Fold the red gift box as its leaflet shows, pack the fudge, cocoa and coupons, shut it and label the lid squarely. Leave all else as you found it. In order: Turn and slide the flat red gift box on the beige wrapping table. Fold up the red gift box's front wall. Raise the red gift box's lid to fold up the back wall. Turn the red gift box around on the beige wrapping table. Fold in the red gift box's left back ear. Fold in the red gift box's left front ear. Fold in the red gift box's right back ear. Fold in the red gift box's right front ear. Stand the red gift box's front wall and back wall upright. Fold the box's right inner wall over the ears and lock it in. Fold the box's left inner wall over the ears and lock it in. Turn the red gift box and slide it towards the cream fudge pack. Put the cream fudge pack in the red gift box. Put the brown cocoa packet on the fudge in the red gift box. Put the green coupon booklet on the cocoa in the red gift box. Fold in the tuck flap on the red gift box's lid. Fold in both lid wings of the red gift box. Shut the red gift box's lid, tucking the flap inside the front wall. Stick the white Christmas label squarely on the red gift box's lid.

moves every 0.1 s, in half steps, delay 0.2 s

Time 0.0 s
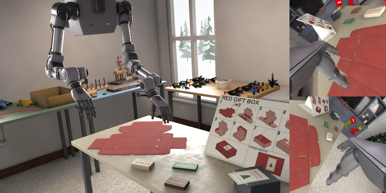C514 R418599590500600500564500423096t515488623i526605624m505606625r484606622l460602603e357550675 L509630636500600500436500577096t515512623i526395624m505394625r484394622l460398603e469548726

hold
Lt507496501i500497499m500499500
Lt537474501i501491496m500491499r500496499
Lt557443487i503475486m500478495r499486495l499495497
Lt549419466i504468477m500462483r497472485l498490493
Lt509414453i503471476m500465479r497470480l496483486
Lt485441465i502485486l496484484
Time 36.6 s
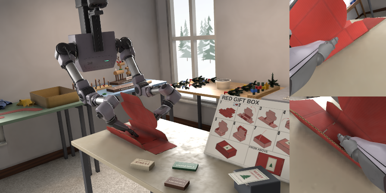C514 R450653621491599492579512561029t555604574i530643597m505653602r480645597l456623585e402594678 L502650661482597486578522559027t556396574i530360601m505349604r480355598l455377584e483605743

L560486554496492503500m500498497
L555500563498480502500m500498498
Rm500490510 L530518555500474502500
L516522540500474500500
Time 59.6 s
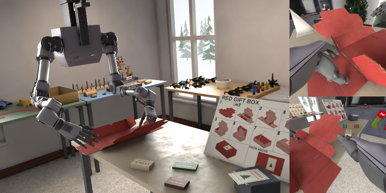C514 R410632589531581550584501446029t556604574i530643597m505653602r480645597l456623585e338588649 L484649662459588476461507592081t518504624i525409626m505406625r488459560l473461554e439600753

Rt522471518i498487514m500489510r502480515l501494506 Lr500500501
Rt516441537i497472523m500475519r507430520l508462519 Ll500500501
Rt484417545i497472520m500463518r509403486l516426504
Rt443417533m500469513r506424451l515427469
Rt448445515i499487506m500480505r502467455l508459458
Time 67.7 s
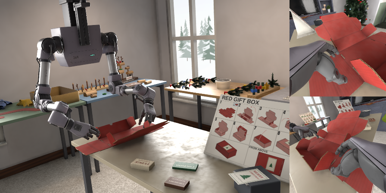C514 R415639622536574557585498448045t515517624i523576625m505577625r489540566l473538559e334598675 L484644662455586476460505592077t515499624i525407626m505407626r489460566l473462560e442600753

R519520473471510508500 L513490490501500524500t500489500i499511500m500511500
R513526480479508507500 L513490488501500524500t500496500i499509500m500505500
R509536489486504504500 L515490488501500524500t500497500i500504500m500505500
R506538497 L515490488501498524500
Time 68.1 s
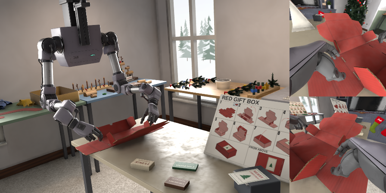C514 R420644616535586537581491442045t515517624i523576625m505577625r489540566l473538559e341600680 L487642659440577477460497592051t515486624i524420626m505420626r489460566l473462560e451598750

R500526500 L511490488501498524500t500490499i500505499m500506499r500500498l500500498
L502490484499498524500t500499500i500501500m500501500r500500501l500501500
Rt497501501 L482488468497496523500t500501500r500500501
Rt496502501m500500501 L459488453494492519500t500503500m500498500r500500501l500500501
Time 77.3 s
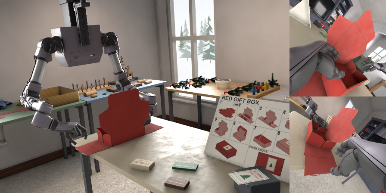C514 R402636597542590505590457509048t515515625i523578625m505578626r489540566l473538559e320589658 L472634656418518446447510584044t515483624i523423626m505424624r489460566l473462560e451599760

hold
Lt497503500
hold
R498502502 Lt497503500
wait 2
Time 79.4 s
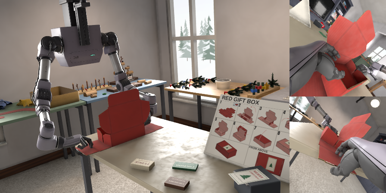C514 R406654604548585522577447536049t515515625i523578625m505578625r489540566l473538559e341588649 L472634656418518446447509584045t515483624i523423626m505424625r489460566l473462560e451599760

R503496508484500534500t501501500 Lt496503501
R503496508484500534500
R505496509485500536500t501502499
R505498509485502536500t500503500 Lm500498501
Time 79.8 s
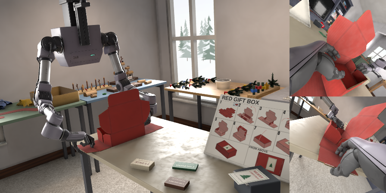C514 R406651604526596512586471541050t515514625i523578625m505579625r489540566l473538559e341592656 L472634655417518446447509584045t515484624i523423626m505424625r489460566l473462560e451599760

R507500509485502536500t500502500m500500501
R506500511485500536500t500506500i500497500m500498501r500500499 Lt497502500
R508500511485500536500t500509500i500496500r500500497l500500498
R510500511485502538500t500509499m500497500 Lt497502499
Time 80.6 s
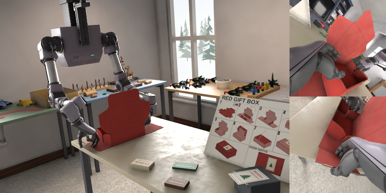C514 R408647606478597489588524540046t515516624i523576625m505578624r489540562l473538556e363595669 L472634655418518446447510584045t515483624i523423626m505423625r489460566l473462560e451599760

R510496511503500495500t500501500i500502500m500500501r500501498l500501498
R507496507511498476500t500499500i500504500m500501501r500500506l500500505
R507496505516498468500r500499506l500500505
R507496505518500467500r500500505
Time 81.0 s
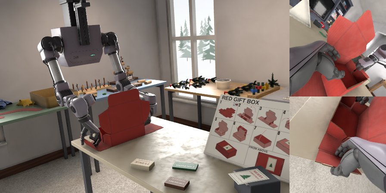C514 R410646607472595487586531540047t515515624i523576625m505578625r488541559l473538554e365595670 L472634656418518446447509584045t515483624i523423626m505423625r489460566l473462560e451599760

R507496505516500468500t500502501r500500502l500500501
R507496505516500468500t500504501
R505500505518500465500
R501504506518498465500t500506500
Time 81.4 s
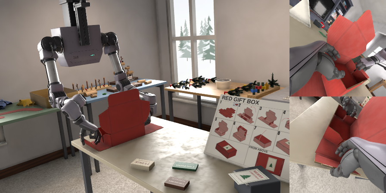C514 R412644608495600497590506542052t515511624i523578625m505578625r489540566l473538559e354595665 L472634656418518446447509584045t515483624i523423626m505423625r489460566l473462560e451599760

R499506506518498465500 Lt496503501m500499500
R499498504516500468500t501504500 Lm500501500
R501490504516500470500 Lm500501500
R505472509514498472500t501502500
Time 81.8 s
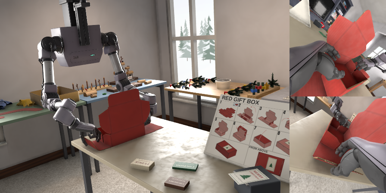C514 R414645609517598508588481543048t514516625i523578625m505578625r489540566l473538559e347594662 L472634656418518446447509584045t515483624i523423626m505423625r489460566l473462560e451599760

R514446516511498474500
R524432525511496476500t501501499 Lt497502499
R535436534513494478500
R546444540513492478500t501505499
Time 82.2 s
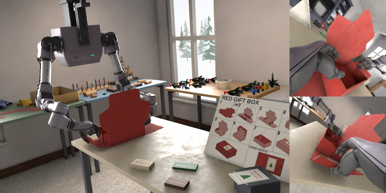C514 R416638611536591517582460541049t515514625i523578625m505578625r489540566l473538559e340593659 L472634655418518446447510584046t514484625i523423626m505423625r489460566l473462560e451599760

R553454547513490478500t501507500
R557470551513490478500t501508500
R562486554515490478500t502509500
R532492530513494480500t502511500
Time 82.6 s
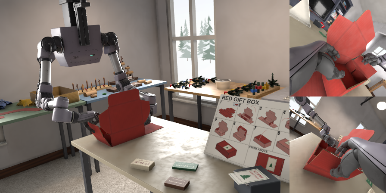C514 R425625619549583527572444541052t514511624i523578625m505578625r489540566l473538560e341593660 L472634655418518446447509584045t515483624i523423626m505423625r489460566l473462560e451599760

R476486483508504487500t502513499
R432488447507512491500t502514499r500499499 Lt497501500
R412494431507516491500t501512499
R414506435505518491500
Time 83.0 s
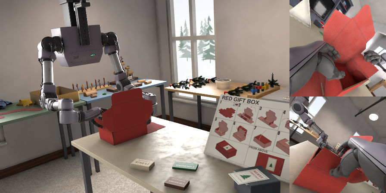C514 R429621622559573534563432538049t516514624i523578625m505578625r489540567l473538559e339592658 L473634656418518446447509584046t515485624i523423626m505423625r489460566l473462560e451599760

R417516437505520491500t499498500 Lt497500500
R419524436505520491500t499493501
R419530436503520492500
R437526454501516494500 Lt497500499
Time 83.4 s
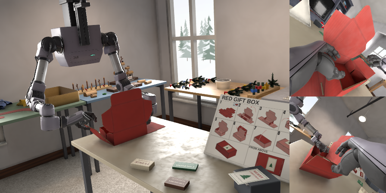C514 R411622608568568529562426526042t516521624i523578625m505578625r489540566l473538559e325586651 L472634656418518446447509584046t515484625i523423626m505423625r489460566l473462560e451599760

R467514478501508496500t500498500
R493504495
hold
hold
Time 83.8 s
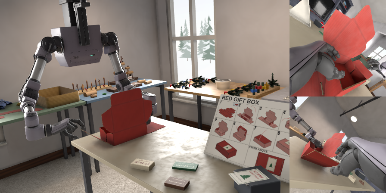C514 R400626599573564523561423520047t515516625i523578625m505578625r489540566l473538559e322583648 L472634656418518446447509584045t515483624i523423626m505423625r489460566l473462560e451599760

Lm500501499
hold
hold
R485534506t500497500i500503500m500503500 Lt497501500
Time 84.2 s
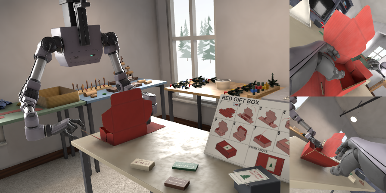C514 R401626599573564523561423520048t515515625i523578625m505578625r489540566l473538559e323583648 L472634656418518446447509584045t515483624i523423626m505423625r489460566l473462560e451599760

R475566509t500496500m500504500
R491570519i500503500 Lm500500501
R516552526500498502500 Lt497501501
R535516534500494502500
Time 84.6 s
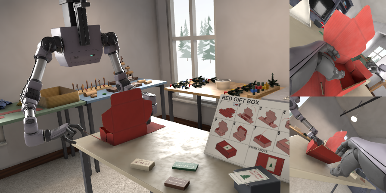C514 R398636601573564523561423520054t515512625i524581625m505581625r489540566l473538559e327584647 L472634656418518446447509584045t515483624i523423626m505423625r489460566l473462560e451599760

R545478536499490504500
R552452539499486506500 Lt498500500
R560444540499484504500
R567452545498482502500 Lt498499499
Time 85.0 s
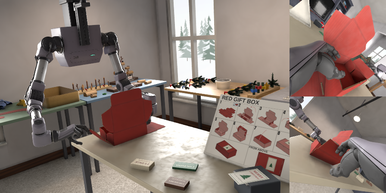C514 R407634609570566528562425524055t515512625i524582625m505582625r489540566l473538559e329588652 L472634656418518446447509584046t515484625i523423626m505423625r489460566l473462560e451599760

R569466545500482500500
R562482544501482496500
R556494539503484494500
R547506536503490495500 Lm500502500
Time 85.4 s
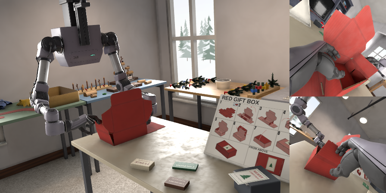C514 R420627617565567535559426532055t515512625i524581625m505582625r489540566l473538559e334591655 L472634656418518446447509584045t515483624i523423626m505423625r489460566l473462560e451599760

R542514531504492497500
R529532522505496493500i500502500
R516542514508498487500i500503500
R505532507507500489500
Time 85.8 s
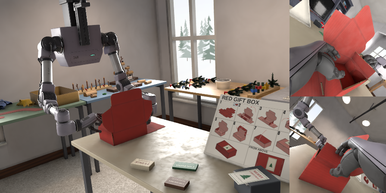C514 R430629625566562543552422534055t515512625i524581625m505582625r489540566l473538559e347592657 L472634656418518446447509584045t515483624i523423626m505423626r489460566l473462560e451599760

R501514504m500498500
Ri500499500 Lm500501499
R498504502m500496500
R498504502499500504500t500504499i500498500m500498499
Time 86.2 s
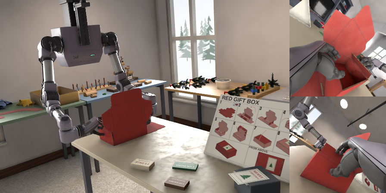C514 R431633626569557544548418532058t515511624i524583625m505585626r489540566l473538559e351591655 L472634656418518446447509584045t515483624i523423626m505423625r489460566l473462560e451599760

R503502506492500515500t500508499i500496500m500496499r500501498l500500498 Lm500501500
R509498509483500526500r500500497
R514496512480500531500t501507500i500496500m500496500r500500497l500500497
R516496512478500531500t501505500r500500497
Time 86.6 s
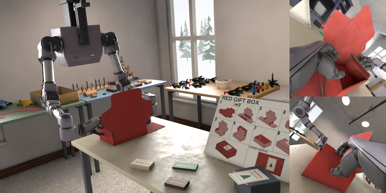C514 R431633626564564542554423535053t515514624i524581625m505583625r489540565l473538558e350592657 L472634656418518446447509584045t515483624i523423626m505423625r489460566l473462560e451599760

R516500512478502531500t501504500i500499500l500500498
R515506510478502533500t500504500i500501500m500501500r500501498l500501498
R514510510478502533500t500503500r500501500l500501499 Lm500501501
R513510508480500531500r500500501l500500501
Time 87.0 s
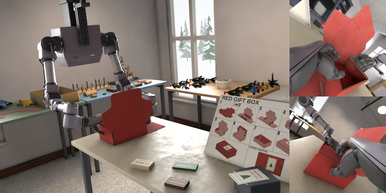C514 R433634627545585529571447546051t515513624i523579625m505580625r489540561l473538555e353596666 L472634656418518446447509584045t515483624i523423626m505423625r489460566l473462560e451599760

R512514511480500533500t500502500m500501501r500500502 Lt497499500
R512516511478500533500l500500502
R509518509478500533500i500501500r500500502
R509520507480500531500 Lm500502499
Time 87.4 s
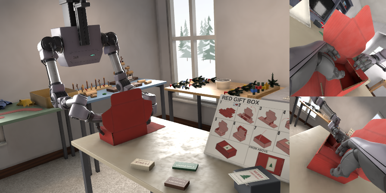C514 R435637628524596515581472552054t515512624i523579625m505582625r489541562l473538556e363596673 L472634656418518446447509584045t515483624i523423626m505423626r489460566l473462560e451599760

R505514505487500520500l500500501
R501506504495500509500r500500501
hold
Rt501503500
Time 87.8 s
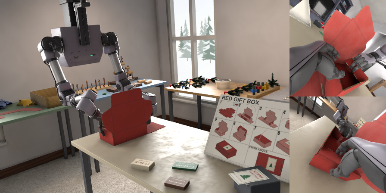C514 R436639628509599506583489554055t515511624i524580625m505582625r489541564l473538558e371595677 L472634656418518446447509584045t515483624i523423626m505423625r489460566l473462560e451599760

Rl500499501
Rt501504500i500499500 Lt498500500
R494506501495498507500t501509499i500497500m500497499l500500499
R492510501491496511500m500496499r500500498
R492508501493496511500t501508500i500496500m500495499r500500497l500500498
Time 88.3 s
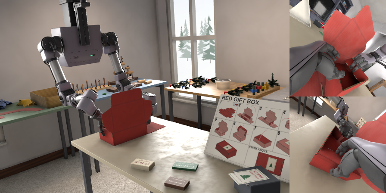C514 R435640628508599506583490554054t515512624i524580625m505582625r489541564l473537559e371595677 L472634656418518446447509584045t515483624i523423626m505423625r489460566l473462560e451599760

R490506501497496506500t501508500i500495500m500494499l500500498
R490504499500498500500t501508500i500494500m500493499r500500497l500500498
R492502499503500494500t501510499i500494500m500493499l500500498
R492502497507500491500t502511498i500494499m500493499r500501497l500501498 Lm500500501
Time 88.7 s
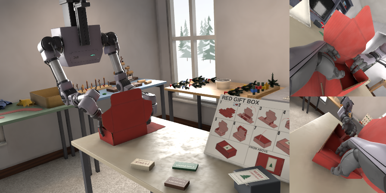C514 R434641628503600502582497557044t515518624i523576625m505578625r489541561l473538556e373595678 L472634656418518446447509584045t515483625i523423626m505424625r489460566l473462560e451599760

R492502497509500491500t502511498i499493499m500493499l500501498
R494502497509500489500t502512498i499492499m500493499r500501498l500501498
R494502499510500485500m500493498r500501498l500501498 Lm500501500
R494502499515500478500t501511498i500494499m500494498
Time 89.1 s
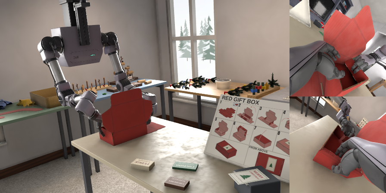C514 R433641627510599507581488557035t515523623i523572625m505574624r488542558l473539553e368595675 L472634656418518446447509584045t515483625i523423626m505423626r489460566l473462560e451599760

R494502499521500473500t501511498i500494499m500495499l500501499
R494502499522500469500t501511498r500501499l500501499 Lm500502499
R494502499522500469500i500495499
R498502502515502480500t501510498i500495499m500497500
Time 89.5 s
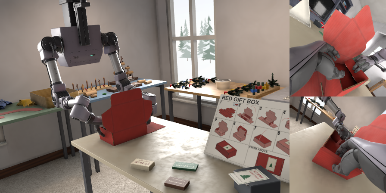C514 R432640627527594519577467554028t515526623i522568625m505569623r488543556l472540551e359596669 L472634656418518446447509584045t515483625i523423626m505423626r489460566l473462560e451599760

hold
R503504506502500498500t502510498i500495499m500496499
hold
hold
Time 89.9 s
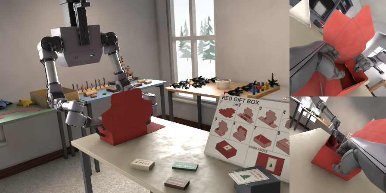C514 R432640627535590525574457551025t515527623i522567624m505568624r488543556l472540551e356595666 L472634656418518446447509584045t515484625i523423626m505423625r489460566l473462560e451599760

hold
R505502505
R505504505
R503514508t501509498 Lt498499499
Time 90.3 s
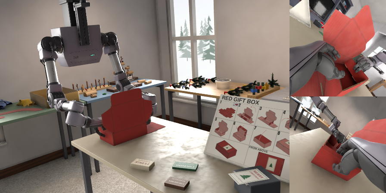C514 R432640626535590525574457552024t515528623i522567624m505567624r488543556l472540551e356595666 L472634656418518446447509584045t515484625i523423626m505423625r489460566l473462560e451599760

R503522508500502500500
R503522508495502509500t501507499
R503522508488500518500t501508499i500498500m500499500
R503524508487500524500
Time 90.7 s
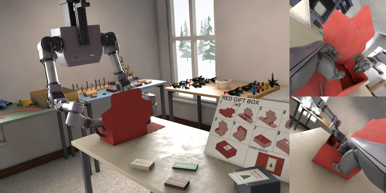C514 R431641626534592522575460552020t515531622i522565624m505566623r488544556l472540551e357595667 L472634655418518446447509584045t515483624i523423626m505423625r489460566l473462560e451599760

R503526508489500524500
R503526508494502517500t501508498i500496499m500497500 Lt498500500
R501526508i500495499
Rt500508498m500497500 Lt497500501
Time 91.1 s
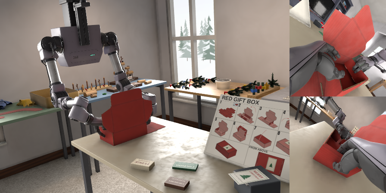C514 R432642626522597512579475555018t516533622i522565624m505566623r488543554l472540551e361596672 L472634656418518446447510584045t515483624i523423626m505423625r489460566l473462560e451599760

R499526506505500505500
hold
hold
hold
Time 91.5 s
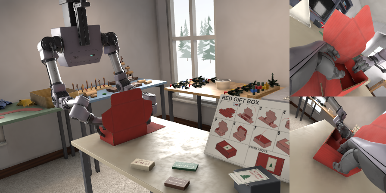C514 R432642626522597511580476556017t516533622i522565624m505565624r488543554l472540551e361596672 L472634656418518446447510584045t515483625i523423626m505423625r489460566l473462560e451599760

R499532506496500519500
R497538505488500530500 Lm500501501
R497538505493500525500t500508498i500495499m500496499
Rt500508498 Lt498500499
hold
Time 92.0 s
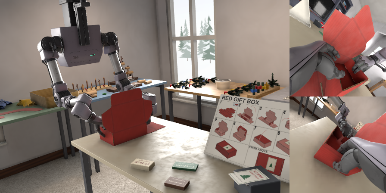C514 R431642626512599503581488557014t516534622i522562624m505564624r488543553l472540551e366596676 L472634656418518446447510584045t515483625i523423626m505423626r489460566l473462560e451599760

Lm500502499
hold
hold
Lm500501500
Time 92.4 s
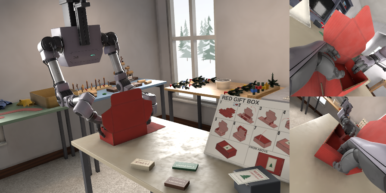C514 R431643626510599502581490558013t516534622i522561624m505562623r488543553l472540551e367596676 L472634656418518446447510584044t515483624i523423626m505424626r489460566l473462560e451599760

hold
Lt497501500
hold
Lm500500499
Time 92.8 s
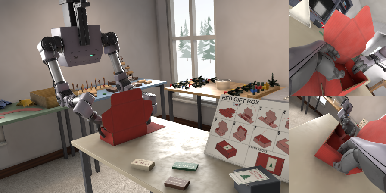C514 R431643626510599502581491558013t516534622i522561624m505562623r488543554l472540551e367596676 L472634656418518446447510584044t515483624i523423626m505424625r489460566l473462560e451599760

R492526503508502503500
R492512503512502498500t500507498i500499500
R492500503516502496500 Lm500500501
R492498501515502494500i500498500m500499500
